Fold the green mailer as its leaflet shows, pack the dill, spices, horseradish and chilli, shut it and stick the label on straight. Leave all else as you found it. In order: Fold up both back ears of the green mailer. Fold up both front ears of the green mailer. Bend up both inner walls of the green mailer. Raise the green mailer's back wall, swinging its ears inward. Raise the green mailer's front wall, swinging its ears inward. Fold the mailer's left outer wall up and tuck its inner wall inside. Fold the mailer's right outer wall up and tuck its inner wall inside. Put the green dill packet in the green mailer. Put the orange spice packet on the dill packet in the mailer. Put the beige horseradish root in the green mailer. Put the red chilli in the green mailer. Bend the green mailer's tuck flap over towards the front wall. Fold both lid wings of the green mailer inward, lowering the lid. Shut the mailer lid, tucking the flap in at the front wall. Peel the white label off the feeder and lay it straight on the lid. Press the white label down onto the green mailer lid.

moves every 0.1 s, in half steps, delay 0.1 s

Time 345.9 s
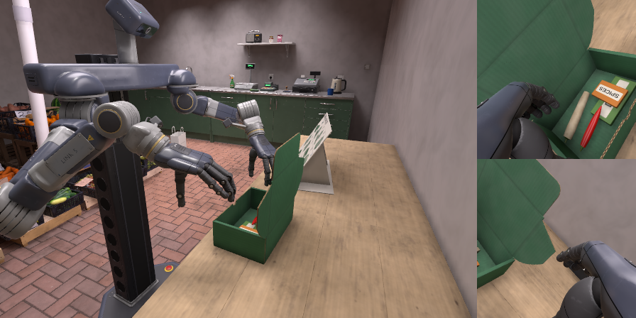C520 R485569378526597499596474494096t515490623i521604625m504604625r488605622l472600605e385573369 L521590452493599492450504586075t515498625i521408626m504408626r487408622l472406608e510562555

L506492525502536498500
L504492523502536498500
L504492523500534498500e496494511
L506492525500534498500e498492510
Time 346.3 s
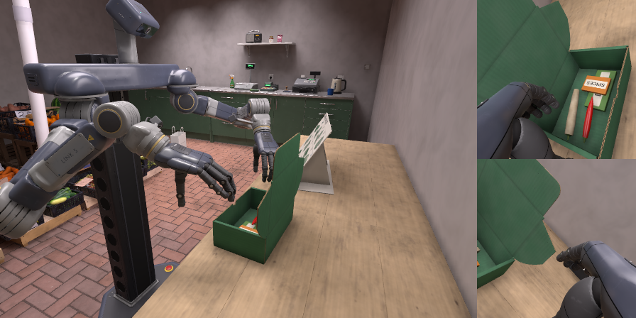C520 R485569378526597499596474494096t515490623i521604625m504604625r488605622l472600605e385573369 L522588457493600495475503597075t515498625i521408626m504408626r487408622l472406607e508562559

L506492525502536498500
L504494525502536498500
L504494525503534496500
L506492525503534496500
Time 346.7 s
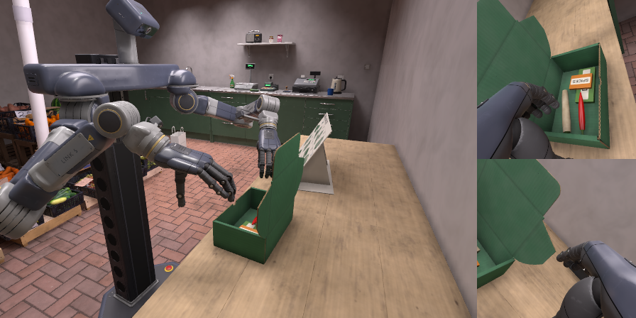C520 R485569378526597499596474494096t515490623i521604625m504604625r488605622l472600604e385573369 L523587462493600498502502600075t515498625i521408626m504408626r487408622l472406607e508561559

L504492525502536498500
L504494523502536498500
L504494523500534498500e508486491
L504492523500532498500
